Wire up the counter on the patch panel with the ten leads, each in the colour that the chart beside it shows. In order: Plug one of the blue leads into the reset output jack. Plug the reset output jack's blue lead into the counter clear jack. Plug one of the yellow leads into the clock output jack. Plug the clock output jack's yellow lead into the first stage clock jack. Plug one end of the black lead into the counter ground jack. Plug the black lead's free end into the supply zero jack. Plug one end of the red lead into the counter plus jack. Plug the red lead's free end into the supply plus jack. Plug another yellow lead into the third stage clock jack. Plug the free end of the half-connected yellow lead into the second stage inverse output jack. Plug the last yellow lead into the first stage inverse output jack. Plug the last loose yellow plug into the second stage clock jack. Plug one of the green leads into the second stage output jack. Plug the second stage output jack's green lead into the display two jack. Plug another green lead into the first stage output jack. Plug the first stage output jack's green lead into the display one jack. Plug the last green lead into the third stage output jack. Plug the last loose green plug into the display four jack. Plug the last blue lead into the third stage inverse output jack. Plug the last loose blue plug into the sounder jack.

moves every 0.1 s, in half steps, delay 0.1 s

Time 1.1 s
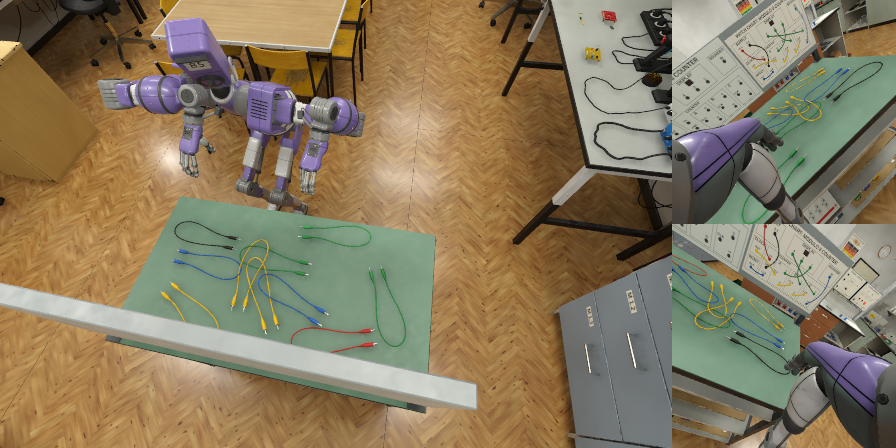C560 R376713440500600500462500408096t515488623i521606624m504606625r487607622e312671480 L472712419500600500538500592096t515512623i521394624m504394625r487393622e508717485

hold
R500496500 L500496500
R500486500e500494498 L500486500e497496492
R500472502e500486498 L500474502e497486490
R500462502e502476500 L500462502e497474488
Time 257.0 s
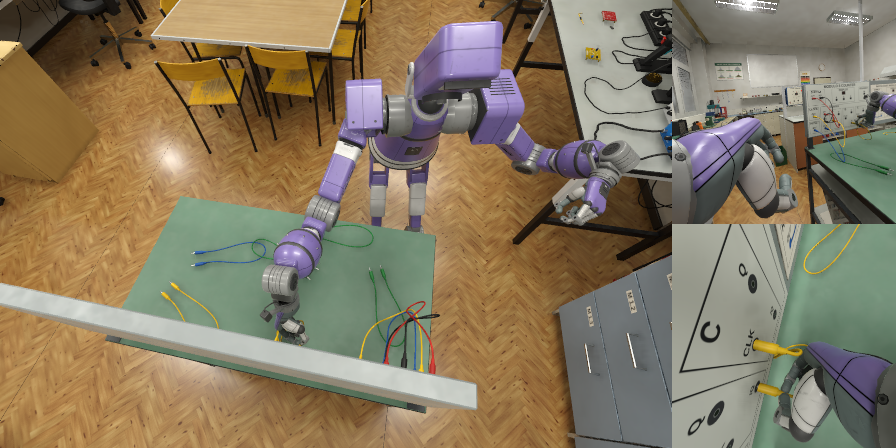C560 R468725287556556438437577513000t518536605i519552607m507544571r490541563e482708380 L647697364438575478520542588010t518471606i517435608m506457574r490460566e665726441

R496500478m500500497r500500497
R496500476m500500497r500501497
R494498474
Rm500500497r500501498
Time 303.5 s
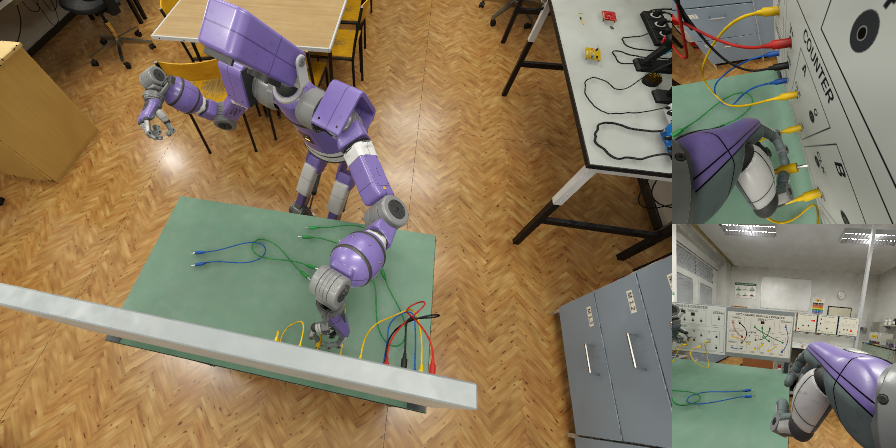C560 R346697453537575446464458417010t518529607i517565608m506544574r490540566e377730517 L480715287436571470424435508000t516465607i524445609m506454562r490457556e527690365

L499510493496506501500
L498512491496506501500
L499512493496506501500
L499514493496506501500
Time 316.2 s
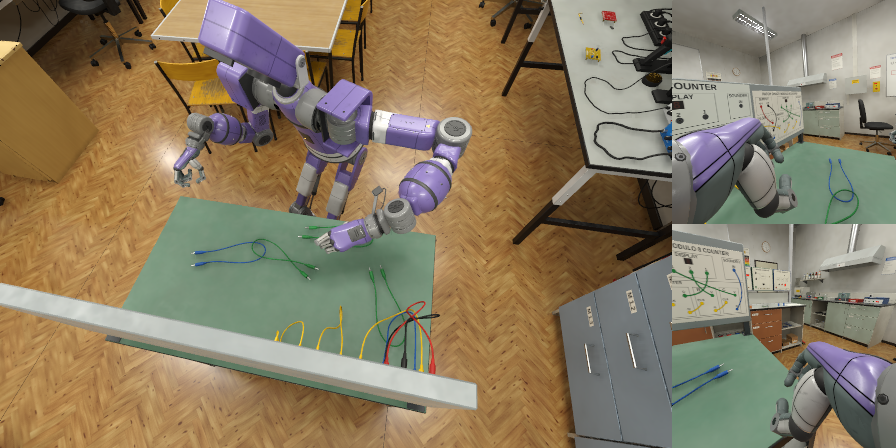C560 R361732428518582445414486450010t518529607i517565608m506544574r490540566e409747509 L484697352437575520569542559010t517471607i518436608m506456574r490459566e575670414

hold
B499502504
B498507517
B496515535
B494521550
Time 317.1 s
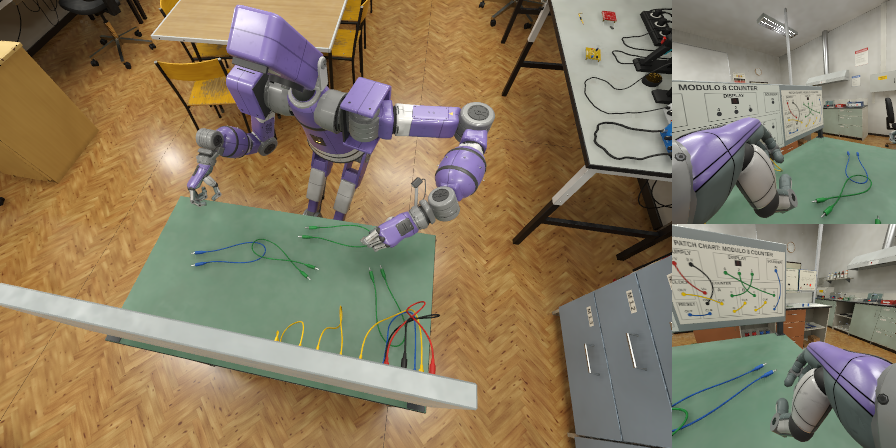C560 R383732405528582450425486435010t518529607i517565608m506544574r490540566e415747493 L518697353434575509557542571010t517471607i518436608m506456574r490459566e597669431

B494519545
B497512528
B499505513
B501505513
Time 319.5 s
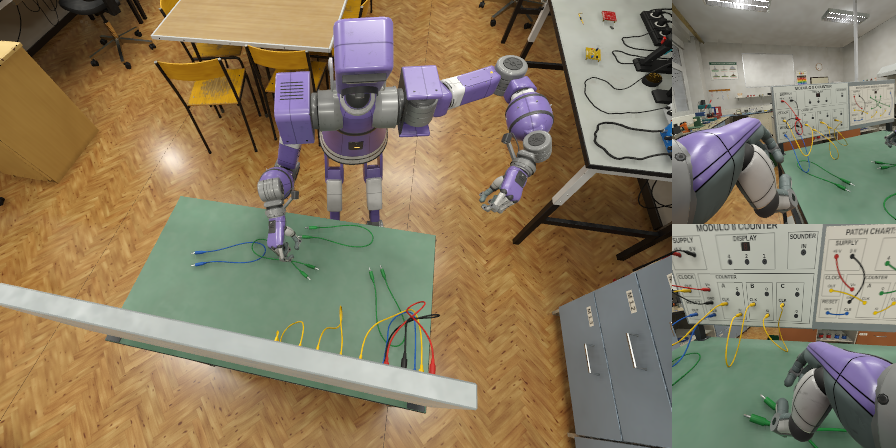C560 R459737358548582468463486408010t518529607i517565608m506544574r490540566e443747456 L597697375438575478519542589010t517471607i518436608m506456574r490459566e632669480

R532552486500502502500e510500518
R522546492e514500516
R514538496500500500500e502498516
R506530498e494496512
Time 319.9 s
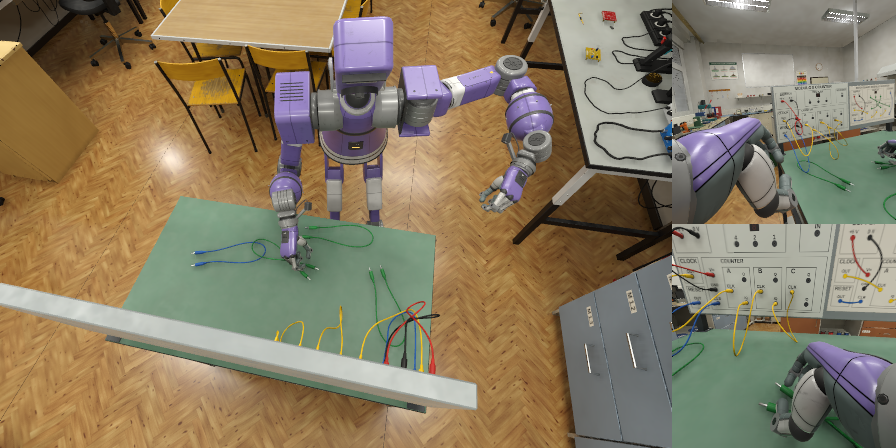C560 R467748355547582468462486409010t518529607i517565608m506544574r490540566e445747459 L597697375438575478519542589010t517471607i518436608m506456574r490459566e632669480

R500522498
R500520500
R500516500t500502500i501497500
R500512500t500504500i501495500
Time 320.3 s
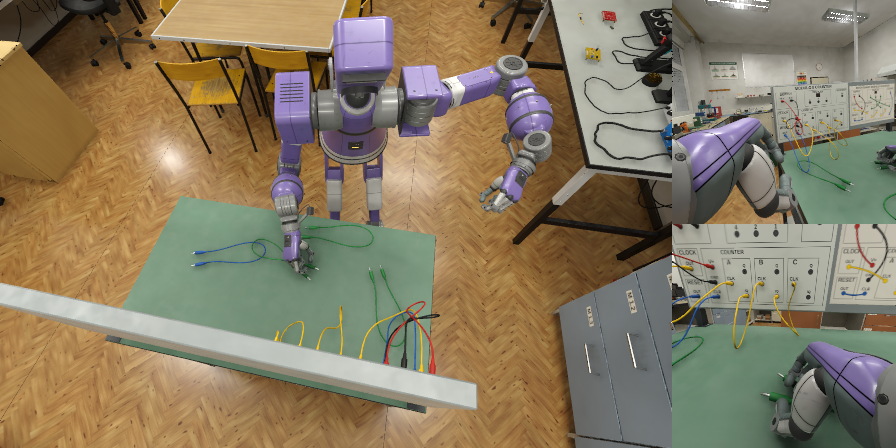C560 R467753355547582468462486408010t518529607i517565608m506544574r490540566e444747462 L597697375438575478519542589010t517471607i518436608m506456574r490459566e632669480

R500512500i501494500
Rt500503500i500494500
R500506500t500502500i500495500
R500508500t500502500i500495500
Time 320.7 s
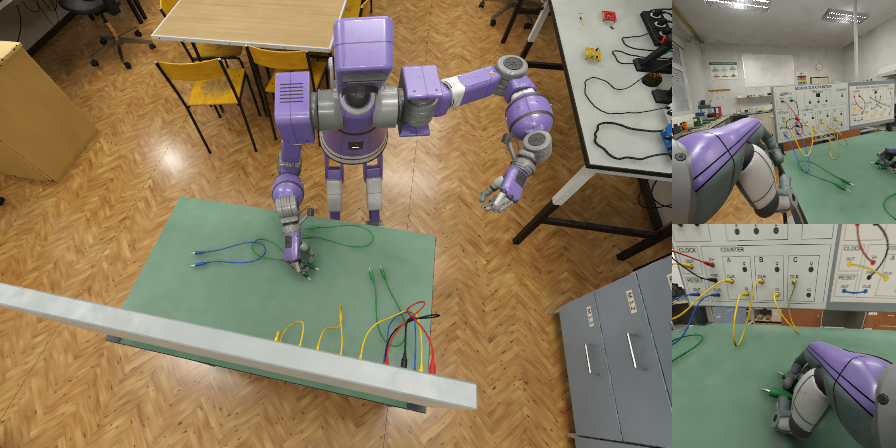C560 R468755355547582467462485409004t518533607i519559608m506544574r490540566e445747463 L597697375438575478519542589010t517471607i518436608m506456574r490459566e632669480

R500508500t500502500i501495500
R500510500t500501498i500497498
Rt501508495i502491495m500500498r500501498
R500502502t501514492i502486491m500500497r500500497
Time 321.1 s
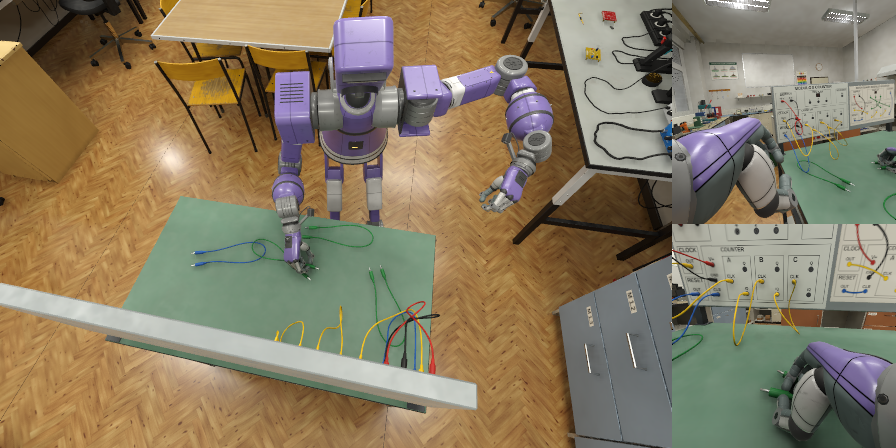C560 R468755355547582467462485409001t518534607i519556608m506544574r490540566e445747463 L597697375438575478519542589010t517471607i518436608m506456574r490459566e632669480

R500492502t501516492i503485491
R500490500m500500497r500500497
Rt501512494i501488493m501500497r500500497
Rt501507497i502492496m500500497
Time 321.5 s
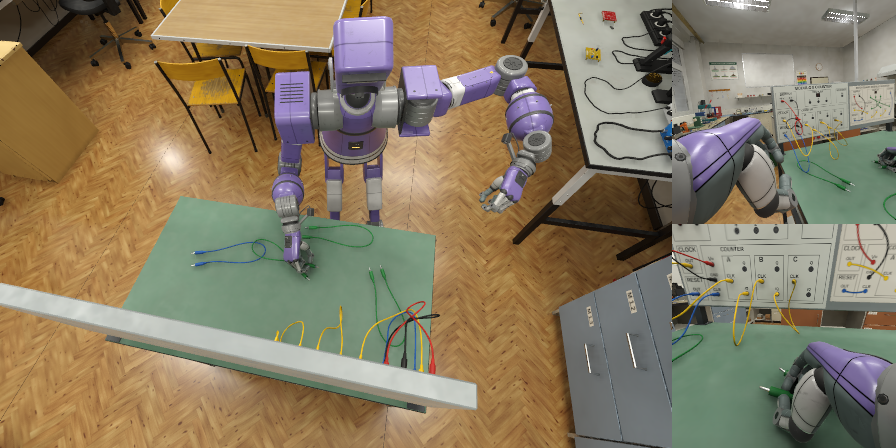C560 R468755355547582468462486409000t518535606i519555608m506544571r490540563e445747462 L597697375438575478519542589010t517471607i518436608m506456574r490459566e632669480

Rm500500497r500501497
Rm500500497
Ri500492495m500500497r500501497
hold
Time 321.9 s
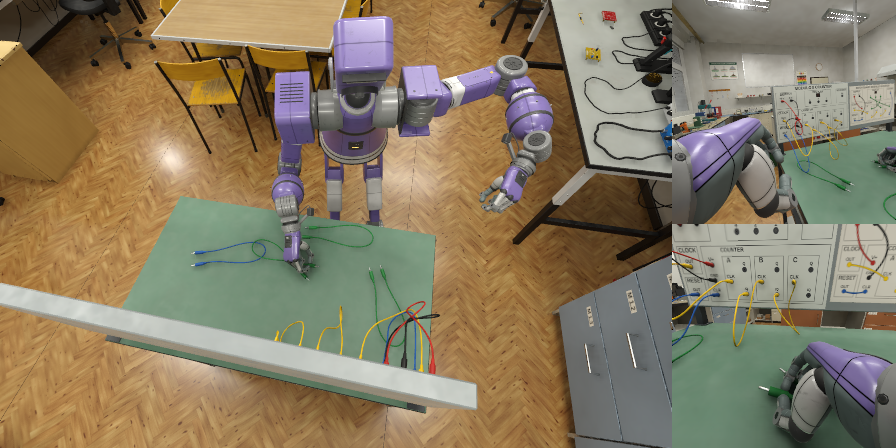C560 R467754355547582468462486409000t518534607i520555609m506544567r490541559e445747462 L597697375438575478519542589010t517471607i518436608m506456574r490459566e632669480

R500496500t501511494i501489493m500500497r500501498
R502486500500502500500t501512494m500501498
R502468498500502498500t501513493i502488492r500501499
R500448494m500501499r500501499
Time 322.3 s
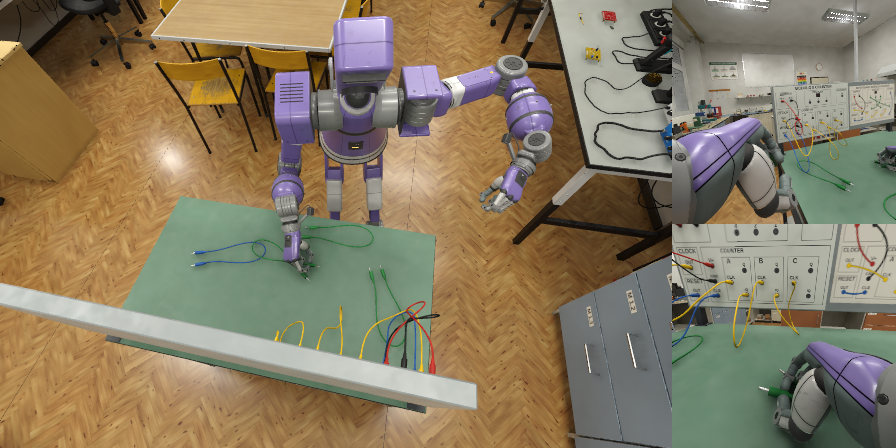C560 R468752355547582468461486409000t517534607i522555609m506544563r490542557e445747461 L597697375438575478519542589010t517471607i518436608m506456574r490459566e632669480

R496430482502500494500
R494416464504500488500
R492410446510500482500
R492400434514502474500
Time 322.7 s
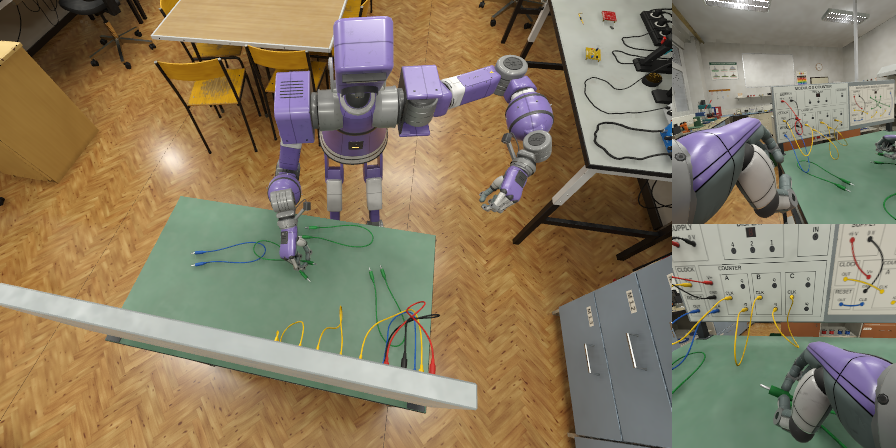C560 R467739351551580468461489409001t517534607i519555609m506545563r490543556e443747450 L597697375438575478519542589010t517471607i518436608m506456574r490459566e632669480

R494396430520504466500
R496398430530506458500t502515492i503486491
R500412436538512458500t502514493i503487492e493430362
R504428444546518462500t502516491i503485490e473420388
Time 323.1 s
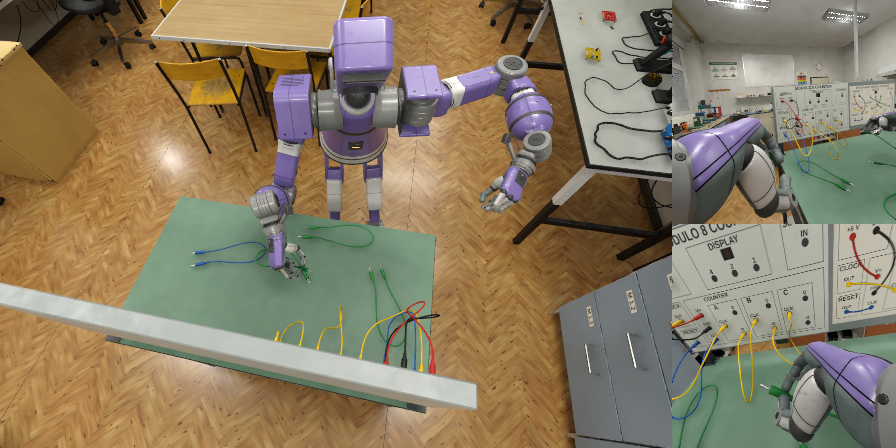C560 R467718337568570479458513410001t517534607i519555609m506545563r490543556e442740418 L597697375438575478519542589010t517471607i518436608m506456574r490459566e632669480

R506452456548526472500t503518489i504483488e459422418
R508468466548536482500t503521487i505481486e460426438
R510482472546544490500t503523485i505479484e466432452
R510490472542550496500t503524483i505477481e474436460
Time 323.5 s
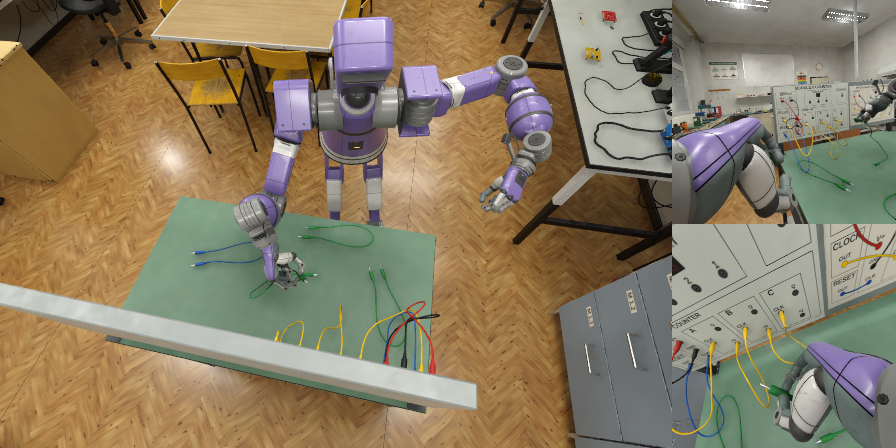C560 R469705327579559487448555435000t518535607i519555609m506545563r490543556e434720396 L597697375438575478519542589010t517471607i518436608m506456574r490459566e632669480

R508498472534556500500i506477481e482444464
R508500468528558502500e484442466
R508502460524560504500e492440466
R506502448518564504500e508440462
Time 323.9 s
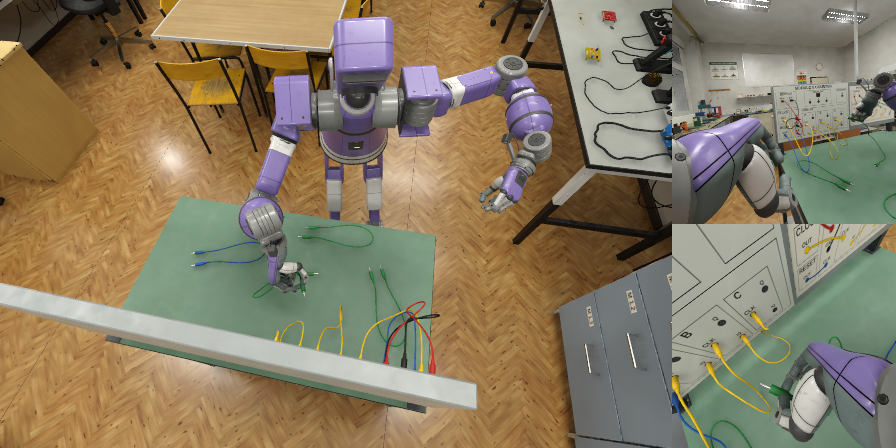C560 R471705321572564474431566470000t518535607i519555609m506545563r490543556e431711390 L597697375438575478519542589010t517471607i518436608m506456574r490459566e632669480

R504504436514560504500e520440462
R499504426508554502500e526436462
R495502422504544502500t503521485i505478483e534442464
R494504432502530502500t503523483i506477481e540456470
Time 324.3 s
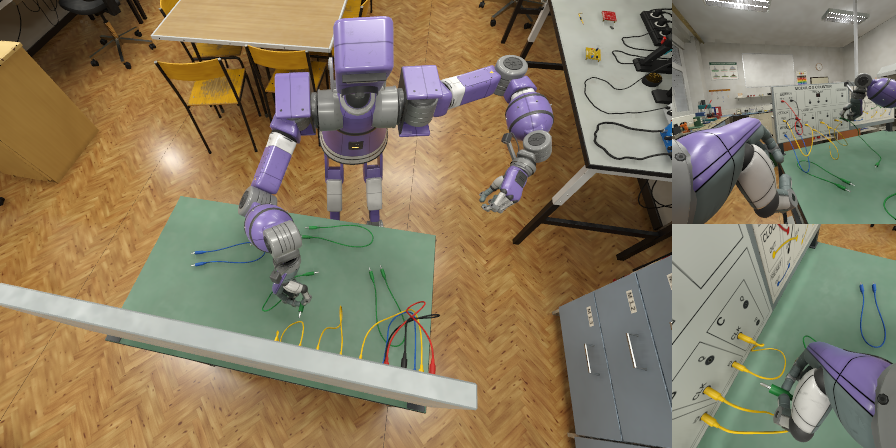C560 R471706307554570453425565510000t518536607i518555609m506545563r490543556e435697382 L597697375438575478519542589010t517471607i518436608m506456574r490459566e632669480

R494500440502518502500
R492498450
R492502462
R494500474
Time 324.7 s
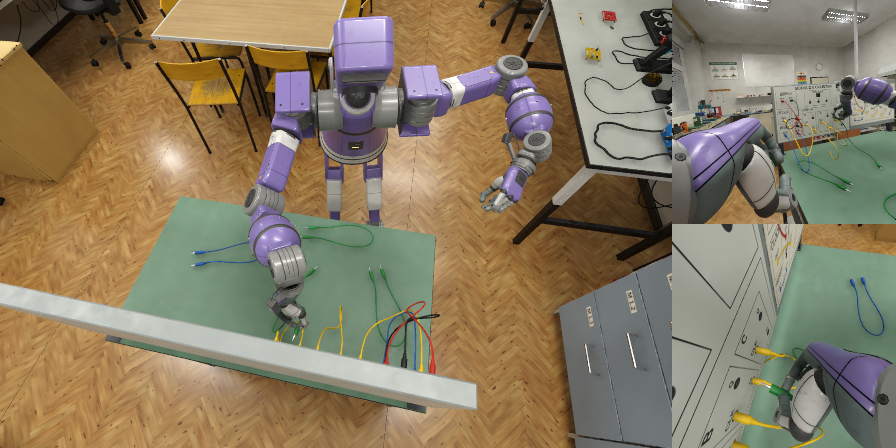C560 R469706294546572447426564523000t518536607i518555609m506545563r490543556e443688376 L597697375438575478519542589010t517471607i518436608m506456574r490459566e632669480

R498500486t502522485i505478482
R500500492t501518488i504481486m500500499r500501499
Rt501513492i503485490m500501498r500501498
R500500498t501511494i503487492m500500499r500501499
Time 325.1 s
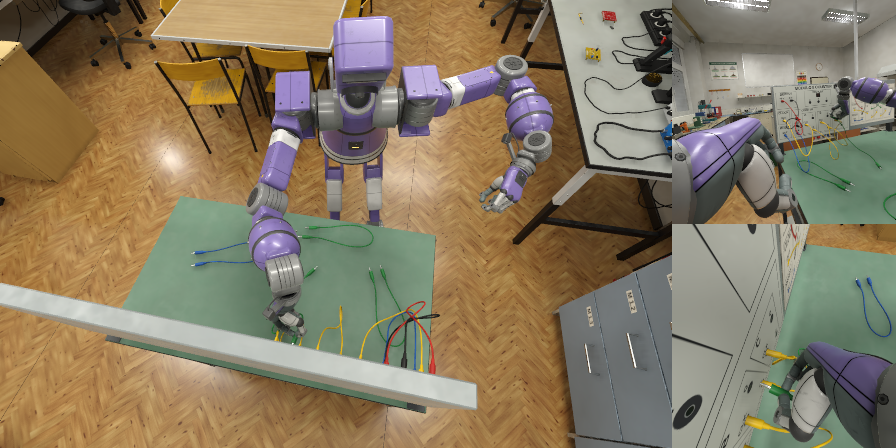C560 R468706290546571447426564522000t518536607i519555609m506545562r490543556e445685375 L597697375438575478519542589010t517471607i518436608m506456574r490459566e632669480

hold
Rm500500501r500500501
hold
hold
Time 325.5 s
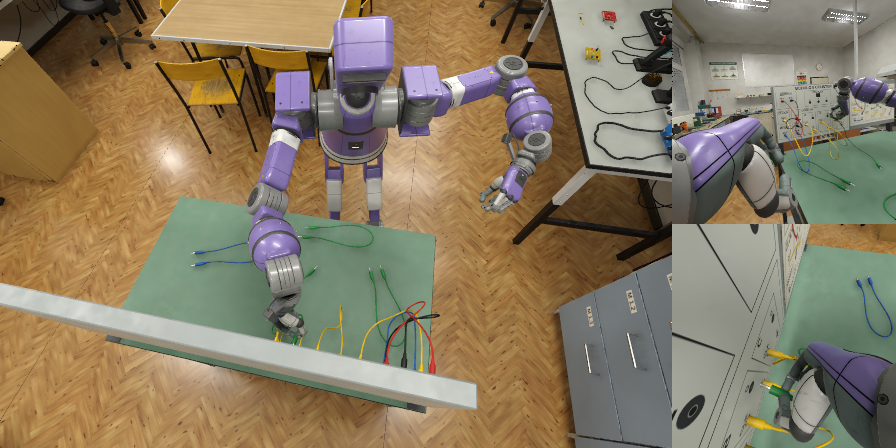C560 R468706289546571447426564522000t517535607i518555609m506545562r490544555e445685375 L597697375438575478519542589010t517471607i518436608m506456574r490459566e632669480

R502500496500496500500
R504500494498492500500
R504498492498492500500
R502498494500492500500
R500498494
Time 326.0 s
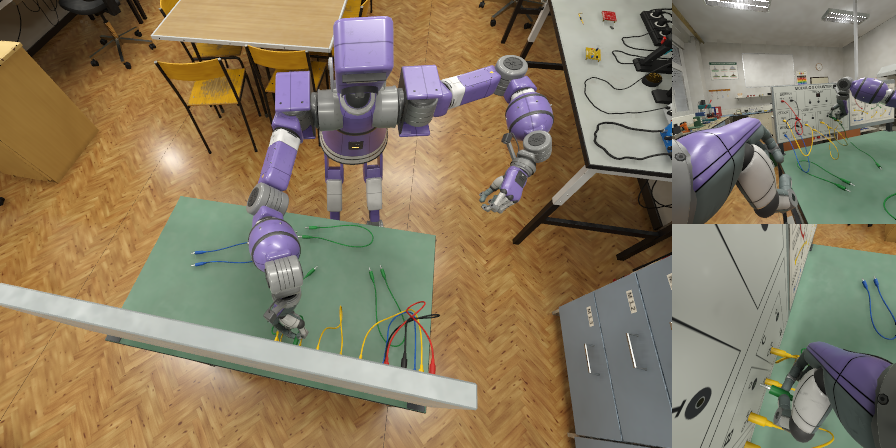C560 R469706288548571448425564518000t517535607i518555609m506546562r490544555e445684375 L597697375438575478519542589010t517471607i518436608m506456574r490459566e632669480

R500500492
R498500492
R498498492
R496496494498502500500
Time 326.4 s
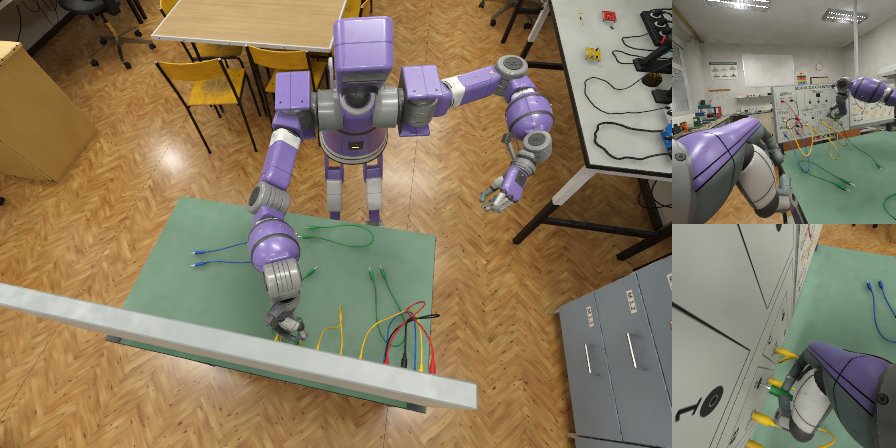C560 R469706287549571450425564517000t517535607i518555609m506546562r490544555e447682374 L597697375438575478519542589010t517471607i518436608m506456574r490459566e632669480

R496496496
hold
hold
R500500498
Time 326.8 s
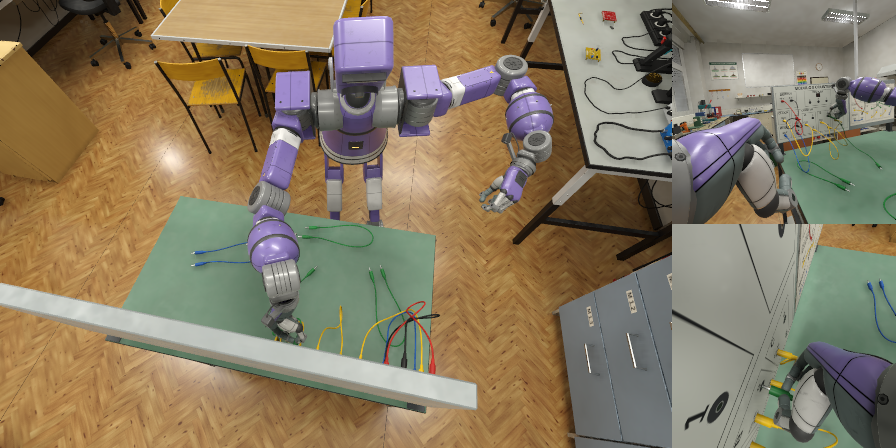C560 R468706286549570449425564517001t517535607i518555609m506546562r490544555e447682374 L597697375438575478519542589010t517471607i518436608m506456574r490459566e632669480

hold
hold
Rt501513493i503486491r500499500
Rt501512493i503487491
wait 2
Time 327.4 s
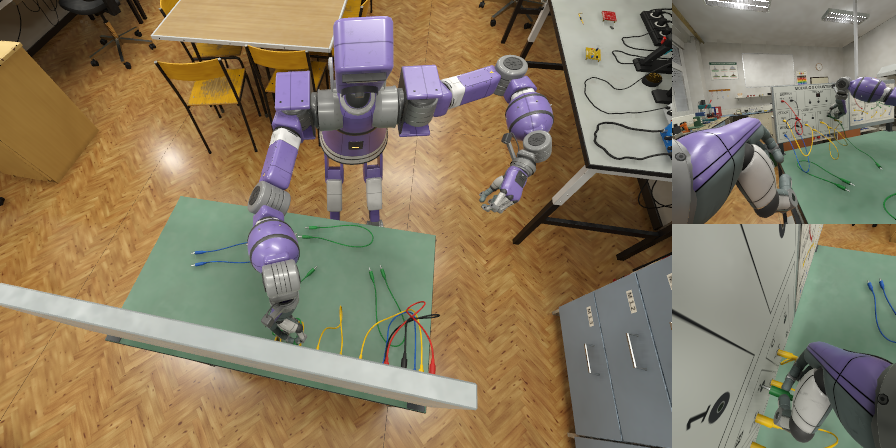C560 R468706286549570448425564517001t517535607i519555609m506546562r490543555e447682374 L597697375438575478519542589010t517471607i518436608m506456574r490459566e632669480

R498500496496502500500
R496498492492506500500
R496498488490508502500t501513493i503486491
R496500484492508502500t502515492i504484489
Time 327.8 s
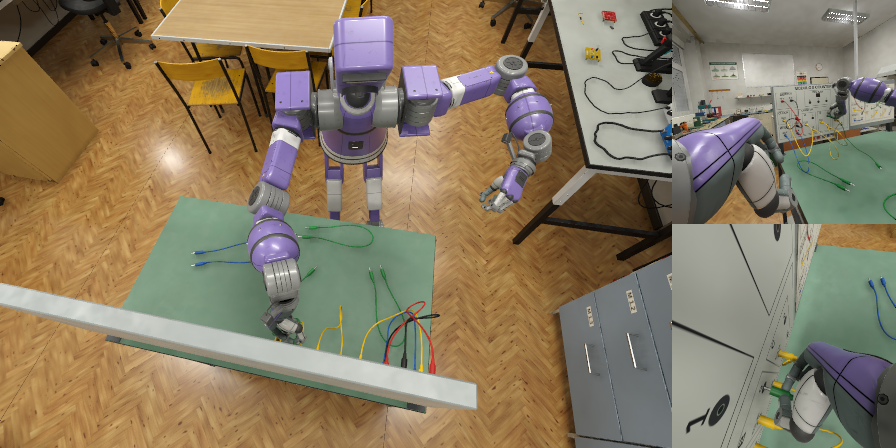C560 R468705285548568445426565517001t516535606i518555609m506546562r490543555e446683375 L597697375438575478519542589010t517471607i518436608m506456574r490459566e632669480

R498500486494506502500t502518490i504482487
Rt504520488i505480485
R498500492498500500500t504521486i505478482
R500500494t505523484i506476480
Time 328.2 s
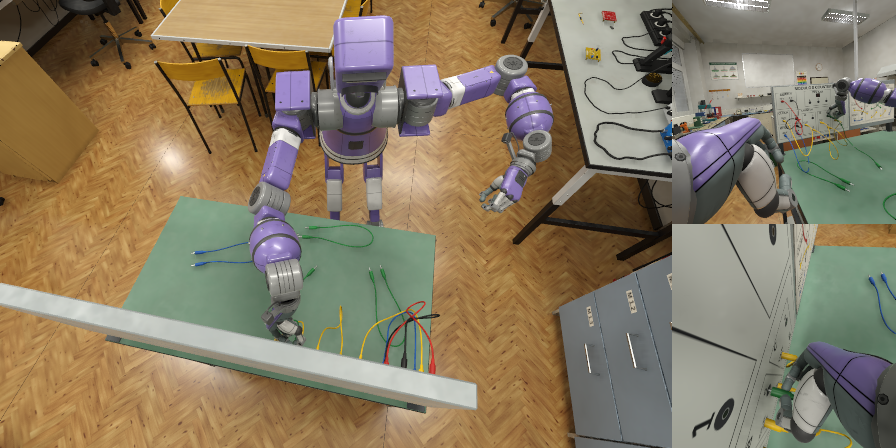C560 R467705283545567441426565517000t515535606i518555609m506546562r490543555e447684375 L597697376438575478519542589010t517471607i518436608m506456574r490459566e632669480

hold
Rt505523485
hold
Rt504520488i505479484
R500500498t502509495i502490494
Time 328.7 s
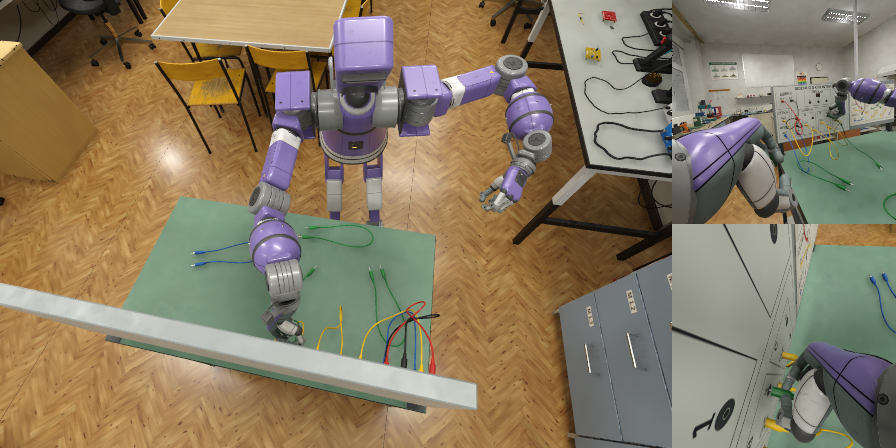C560 R467705283545567441426565517000t515536606i518556609m506546562r490543555e447684375 L597697375438575478519542589010t517471607i518436608m506456574r490459566e632669480

R500500500498500500500t500499500i500499500
R500500502i500501500
Rt500498500i500502500
R502502504t500497500i500502500
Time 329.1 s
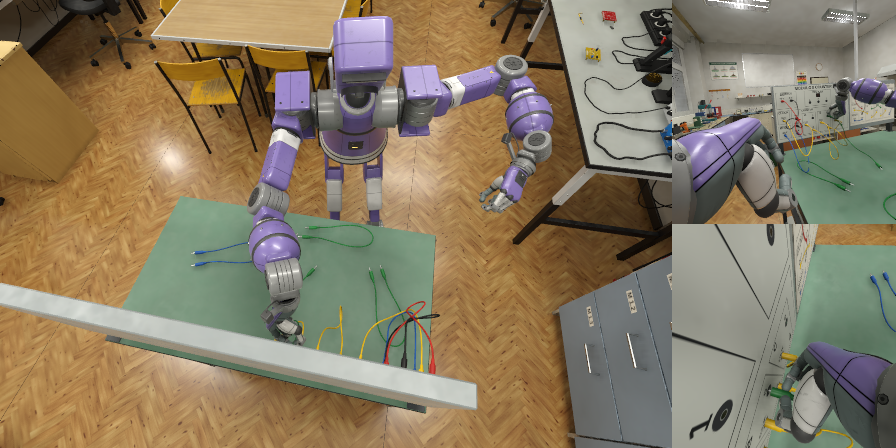C560 R467705283545566440426565516002t515534606i518557610m506546562r490543555e446685375 L597697375438575478519542589010t517471607i518436608m506456574r490459566e632669480

R504502510t500495501i499505499m500500501
R504500516t501495500i499507498m500499505r500498505
R504500518t502498500i500505499m500498507r500497506
R502502514t502501499i500502499m500498507r500497507
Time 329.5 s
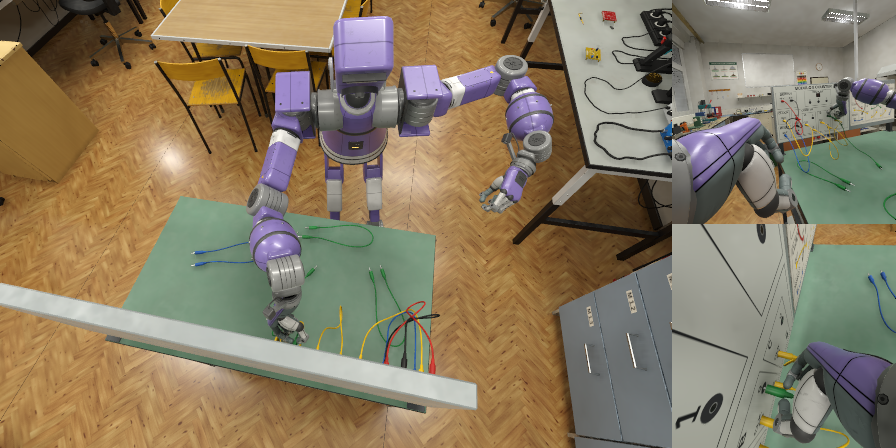C560 R468705286545566440426565516010t516529607i518563608m506545565r490542558e445686376 L597697375438575478519542589010t517471607i518436608m506456574r490459566e632669480

R502506508i500499500m500499507r500499506
R502506504t501502500m500500505
R502502502m500500502r500501503
Rm500500502
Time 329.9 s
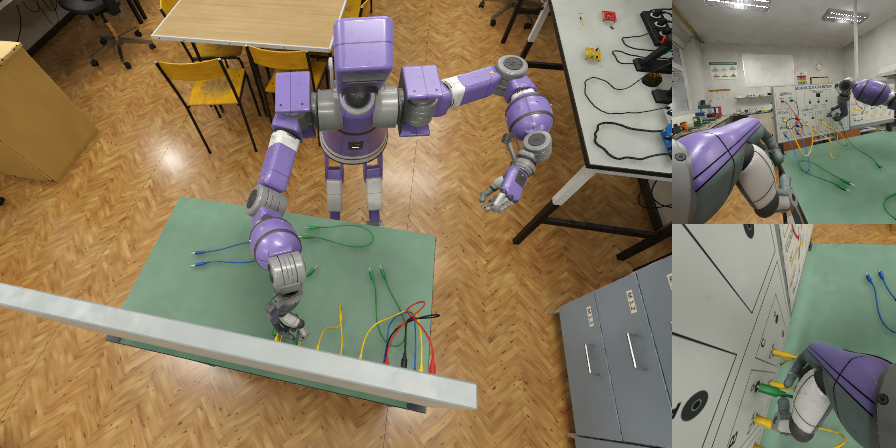C560 R468706287545566440426565516007t517531606i518563608m506543573r490540565e443688376 L597697375438575478519542589010t517471607i518436608m506456574r490459566e632669480

Ri500498500r500500501
Rt500504500i501495500
Rt500504500i501495500
Rt500504500i501495500
Ri500495500
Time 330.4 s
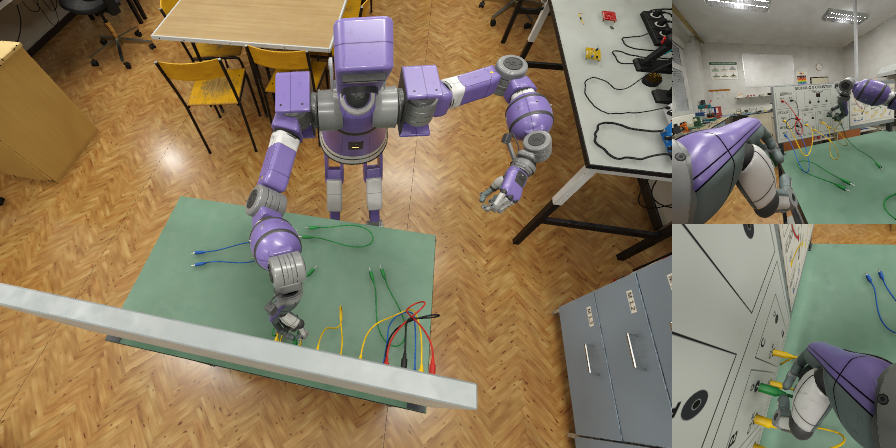C560 R468706287545566440426565516001t518535607i519558608m506543574r490540566e443688376 L597697375438575478519542589010t517471607i518436608m506456574r490459566e632669480

Rt500499500i500495500
Rt500497500i501495500
Rt500501498i500497498
Rt501509495i502492494m500500497r500500497
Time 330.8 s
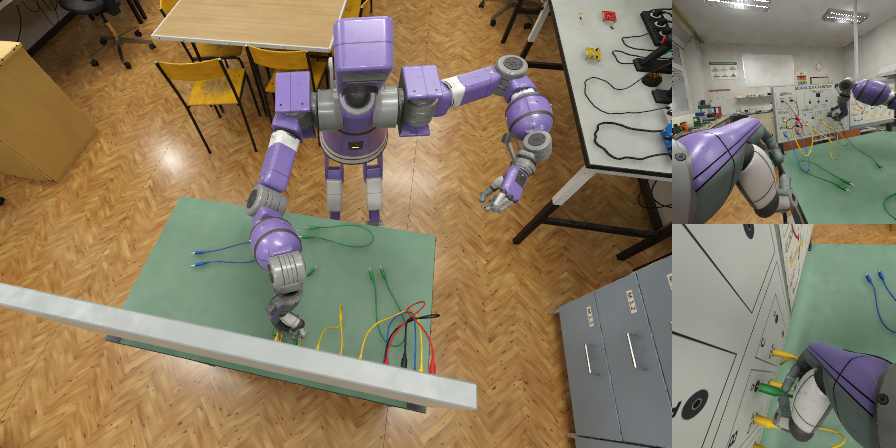C560 R468706288545566440426565516000t518534607i519553609m506543574r490540566e443688376 L597697375438575478519542589010t517471607i518436608m506456574r490459566e632669480

Rt502515491i503488490
Rt502517491i503486490m500500497r500500497
R498500494m500500497r500500497
R496500488i503486491m500500497
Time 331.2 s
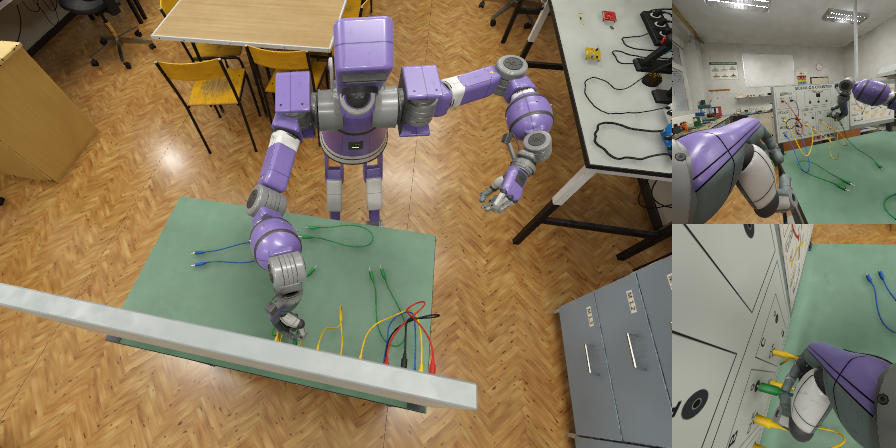C560 R468706287545566440426565516000t518537605i519552607m506543571r490540563e443688376 L597697375438575478519542589010t517471607i518436608m506456574r490459566e632669480

R494498484m500500497r500500497
R494500478i503485490m500500497r500501497
R494500474m500500497
R492500476m500500497r500501497
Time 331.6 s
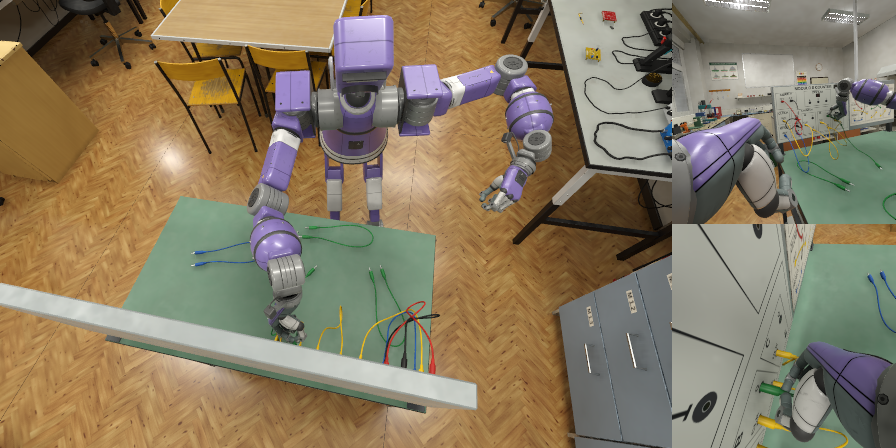C560 R468706286545567441426565516000t516537605i519553607m507543567r490541559e445687376 L597697376438575478519542589010t517471607i518436608m506456574r490459566e632669480

R492498474
Rm500501498r500501498
hold
hold
R496500488m500501499r500501499
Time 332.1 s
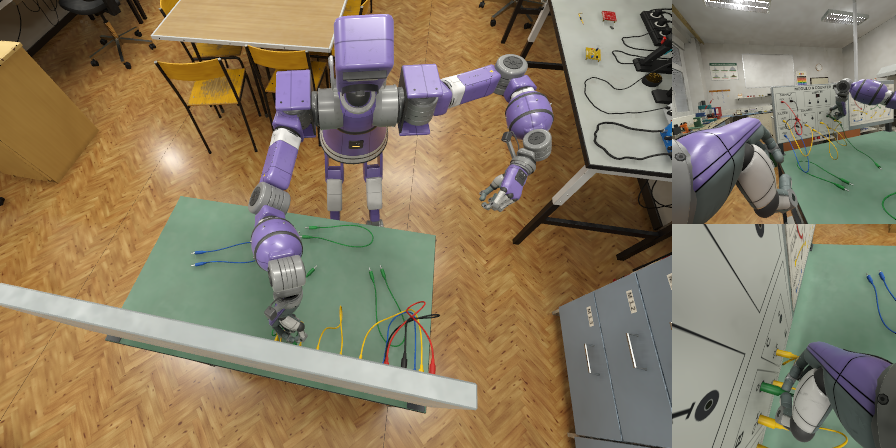C560 R468706286545567441426565517000t516537605i519553607m507544564r490542557e446686375 L597697376438575478519542589010t517471607i518436608m506456574r490459566e632669480

R500500500500500500500t503512494i502489493m500500501r500500501
R502500500t502502499i500500498m500499505r500499505
Rt501494501i498510500m500501507
Rt501492502i498512501m500500506r500498507
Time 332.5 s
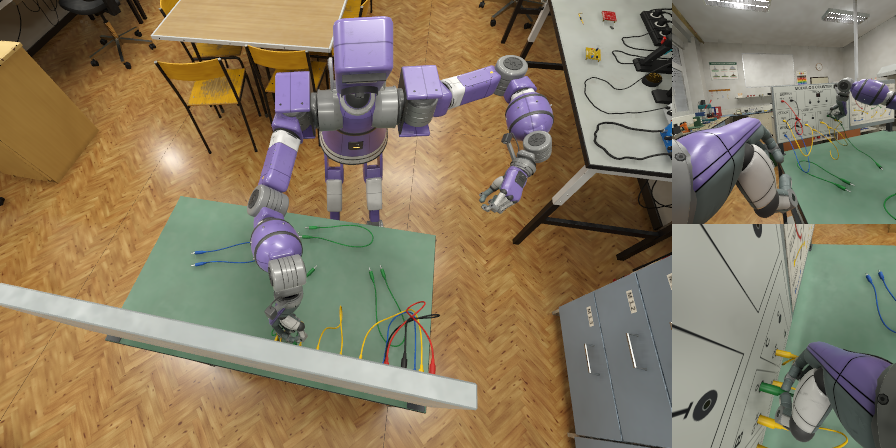C560 R468706286545567441426565517000t517537605i520553607m507544565r490542558e445687376 L597697375438575478519542589010t517471607i518436608m506456574r490459566e632669480

R500500500t500491502i498511501m500500502r500499505
R498494512t500496501i499505501m500500502r500499505
R494488528i500501500m500499504r500500502
R488476548i500499500r500500501e458514516
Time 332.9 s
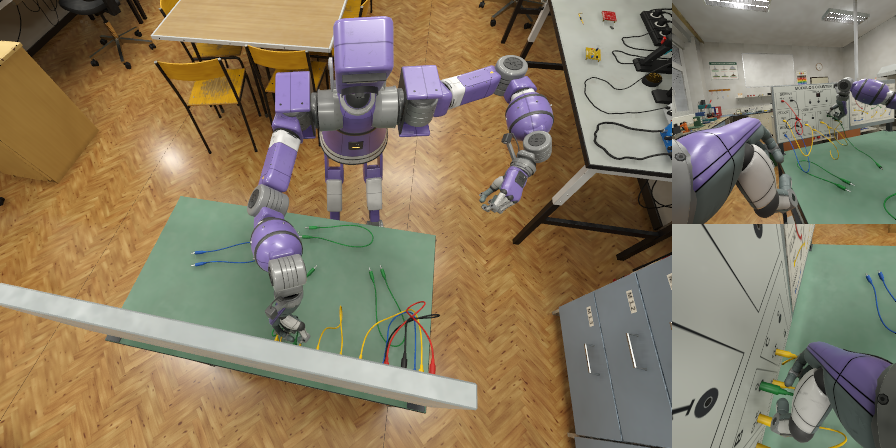C560 R469705287545567441426565517011t517529607i517566608m507544571r490540565e445687376 L597697375438575478519542589010t517471607i518436608m506456574r490459566e632669480

R486472564502494500500
R484492572506472500500
R484518570512450502500e432520534
R486528556512438502500e426498537
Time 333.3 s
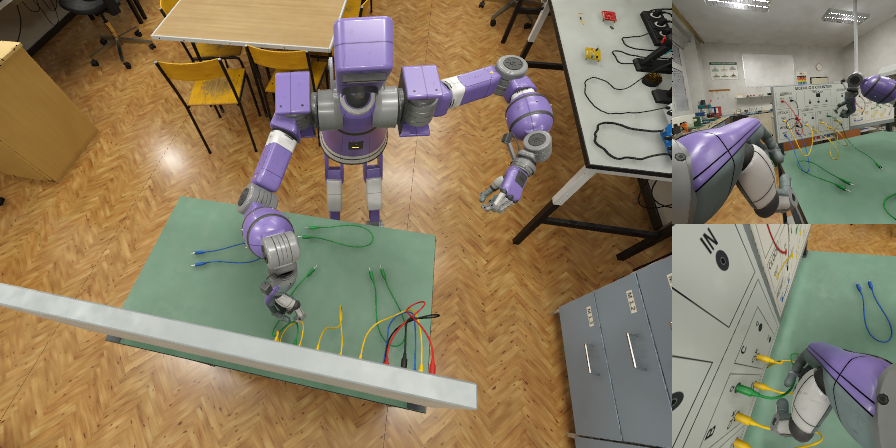C560 R466702299549568445424564511010t518529607i517565608m507543575r490540566e434692380 L597697375438575478519542589010t517471607i518436608m506456574r490459566e632669480

R490532546510434500500e434490534
R492532536508432500500e454498528
R494534530506432498500e470506520
R496530524502434496500
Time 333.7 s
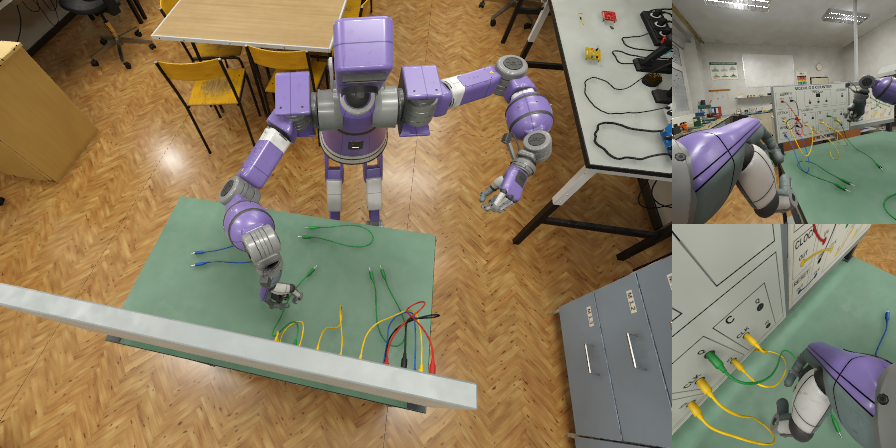C560 R464708311566571478425563480010t518529607i517565608m507543575r490540566e421692387 L597697375438575478519542589010t517471607i518436608m506456574r490459566e632669480

R496530522500434496500
R496532520496434494500
R498532518494436492500
R498532518490436492500
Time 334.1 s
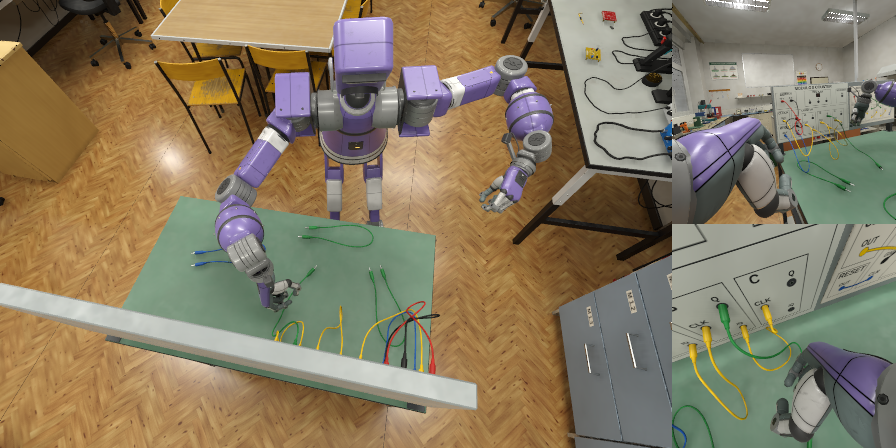C560 R464715317571569512445565448010t518529607i517565608m507543575r490540566e418694390 L597697375438575478519542589010t517471607i518436608m506456574r490459566e632669480

R500530516488438490500
R500532518484436488500
R502534520482438488500
R502532522478440488500
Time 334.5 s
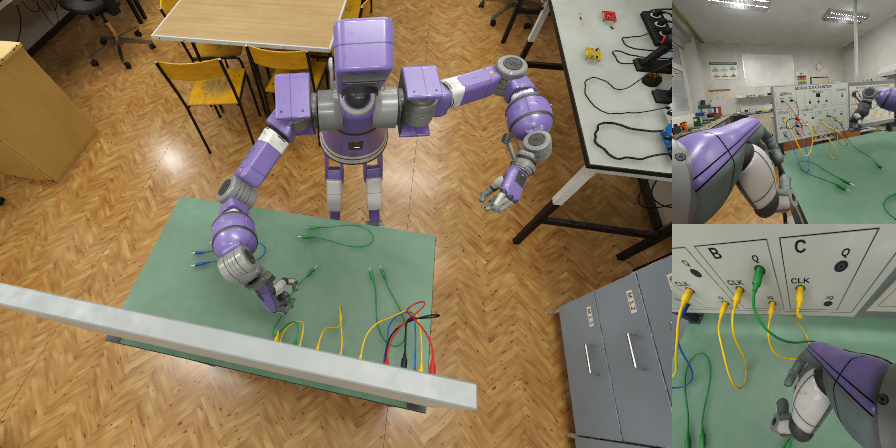C560 R463723323562566541486561422010t518529607i517565608m507543575r490540566e417698392 L597697375438575478519542589010t517471607i518436608m506456574r490459566e632669480

R502532522476442486500
R500534526472442484500
R500534526468444484500
R500536532466444484500
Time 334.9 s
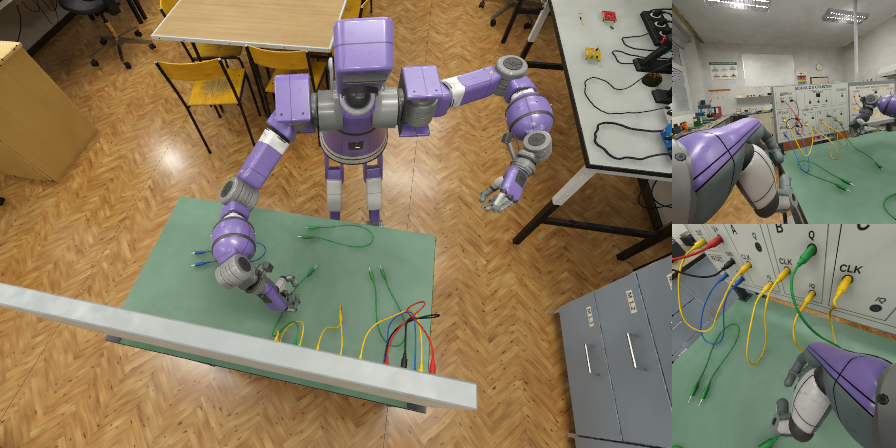C560 R463729327551568552522548415010t518529607i517565608m507543575r490540566e417702394 L597697375438575478519542589010t517471607i518436608m506456574r490459566e632669480

R500536534464448484500
R498540540460452482500
R496542544460456484500
R496540544466464486500
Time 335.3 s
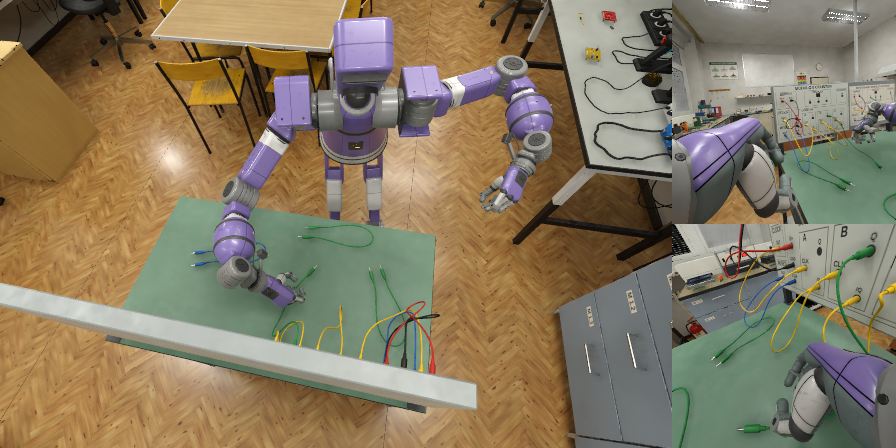C560 R462738336540578548562516423010t518529607i517565608m507543575r490540566e414711403 L597697375438575478519542589010t517471607i518436608m506456574r490459566e632670480

R498532538474474490500
R498518522486486494500
hold
hold
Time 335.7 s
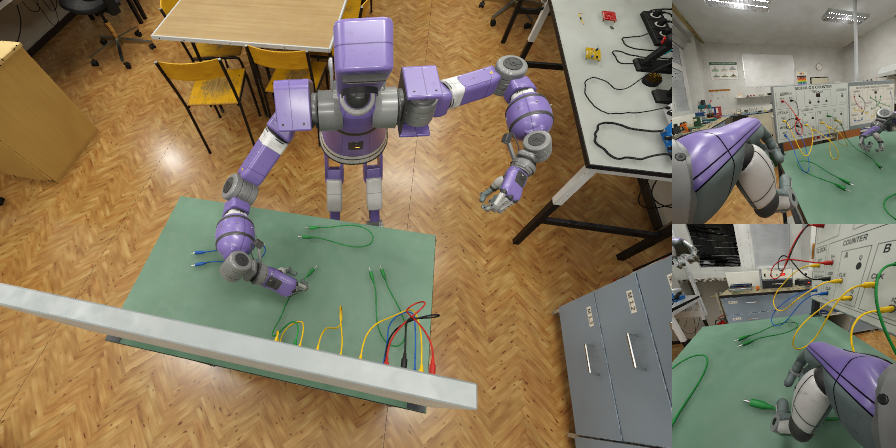C560 R461744342538583541574500433010t518529607i517565608m507543575r490540566e412714408 L597697375438575478519542589010t517471607i518436608m506456574r490459566e632670480

hold
R516512516
R530522532
R532530536
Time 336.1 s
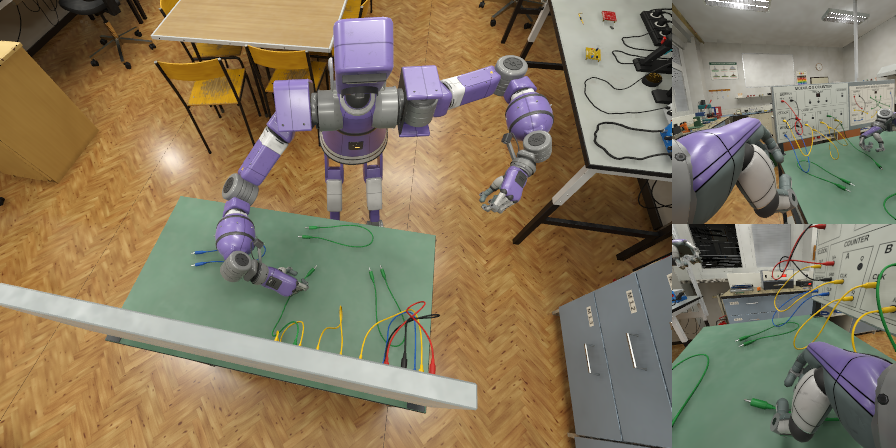C560 R463745343538583542574500433010t518529607i517565608m507543575r490540566e412715409 L597697375438575478519542589010t517471607i518436608m506456574r490459566e632669480

R526530528
R518530518500498500500
R508524508
R502520502
